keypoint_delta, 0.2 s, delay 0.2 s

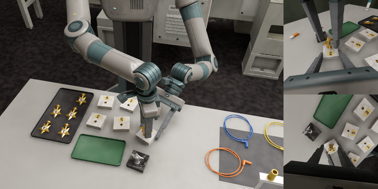R 18 777 589, 0 100 0, -22 0 98, 60. L 37 827 615, -48 62 -62, -79 0 61, 65. Camera 1696, 0 71 70, 100 0 0

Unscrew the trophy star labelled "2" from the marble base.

R499500500502499567501500431 L500500500508499494492499506
